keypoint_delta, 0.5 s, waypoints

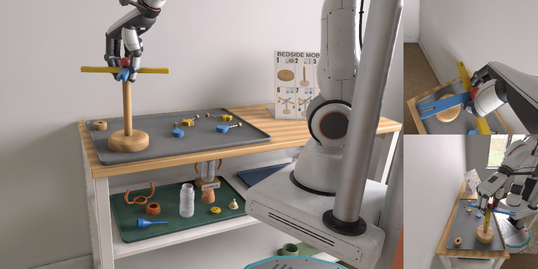R -217 200 973, 0 100 -1, -79 1 61, 24, tips 22 39 176, 33 89 177, 9 80 178, -14 58 83, -30 58 76. Camera 431, 1 36 93, 100 -4 0

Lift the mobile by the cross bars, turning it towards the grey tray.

R516478504490501516508500487t502532490i499488496m499482491r499502497l500501497
